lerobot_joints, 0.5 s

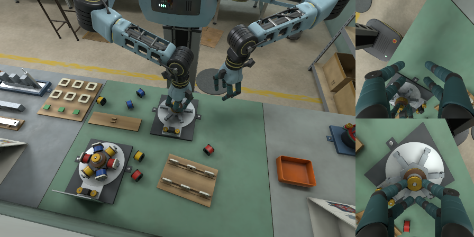R joints 91 0 -105 80 94 -75 -65, 429 78 76, 0 0 -100, -81 58 0, 24, tips 19 -20 131, 19 20 131, -19 8 127, -19 -9 127. L joints 108 72 -117 133 87 -79 -84, 354 245 116, 0 0 -100, 82 58 0, 38, tips 19 27 131, 19 -27 131, -19 -27 131, -19 27 131. Torso joints 686. Base. Camera 839 146 647, -52 -10 -85, -19 98 0
{"right_j1.pos": 91.5, "right_j2.pos": -0.4, "right_j3.pos": -105.5, "right_j4.pos": 79.7, "right_j5.pos": 94.2, "right_j6.pos": -75.1, "right_j7.pos": -64.9, "right_grip.pos": 21, "right_thumb_x.pos": 18.6, "right_thumb_y.pos": -20.0, "right_thumb_z.pos": 130.9, "right_index_x.pos": 18.6, "right_index_y.pos": 19.7, "right_index_z.pos": 131.1, "right_middle_x.pos": -18.6, "right_middle_y.pos": 8.5, "right_middle_z.pos": 127.2, "right_ring_x.pos": -18.6, "right_ring_y.pos": -9.3, "right_ring_z.pos": 126.9, "left_j1.pos": 108.4, "left_j2.pos": 71.9, "left_j3.pos": -117.3, "left_j4.pos": 133.3, "left_j5.pos": 87.0, "left_j6.pos": -79.0, "left_j7.pos": -84.4, "left_grip.pos": 34, "left_thumb_x.pos": 18.6, "left_thumb_y.pos": 27.2, "left_thumb_z.pos": 131.4, "left_index_x.pos": 18.6, "left_index_y.pos": -27.1, "left_index_z.pos": 130.6, "left_middle_x.pos": -18.6, "left_middle_y.pos": -26.8, "left_middle_z.pos": 131.1, "left_ring_x.pos": -18.6, "left_ring_y.pos": 26.8, "left_ring_z.pos": 131.4, "t1.pos": 686.2, "forward.pos": 0.0, "left.pos": 0.0, "turn_left.pos": 0.0}

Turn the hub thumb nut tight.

{"right_j1.pos": 91.3, "right_j2.pos": 0.8, "right_j3.pos": -105.5, "right_j4.pos": 79.5, "right_j5.pos": 94.3, "right_j6.pos": -74.9, "right_j7.pos": -34.1, "right_grip.pos": 6, "right_thumb_x.pos": 18.7, "right_thumb_y.pos": 3.5, "right_thumb_z.pos": 119.5, "right_index_x.pos": 18.6, "right_index_y.pos": -12.2, "right_index_z.pos": 113.1, "right_middle_x.pos": -18.6, "right_middle_y.pos": -10.1, "right_middle_z.pos": 116.4, "right_ring_x.pos": -18.6, "right_ring_y.pos": 9.0, "right_ring_z.pos": 117.2, "left_j1.pos": 108.3, "left_j2.pos": 72.0, "left_j3.pos": -117.4, "left_j4.pos": 133.1, "left_j5.pos": 87.0, "left_j6.pos": -78.8, "left_j7.pos": -84.6, "left_grip.pos": 34, "left_thumb_x.pos": 18.6, "left_thumb_y.pos": 27.3, "left_thumb_z.pos": 131.5, "left_index_x.pos": 18.6, "left_index_y.pos": -27.5, "left_index_z.pos": 130.6, "left_middle_x.pos": -18.6, "left_middle_y.pos": -27.2, "left_middle_z.pos": 130.8, "left_ring_x.pos": -18.6, "left_ring_y.pos": 26.7, "left_ring_z.pos": 131.4, "t1.pos": 686.7, "forward.pos": -0.1, "left.pos": -0.1, "turn_left.pos": 0.0}
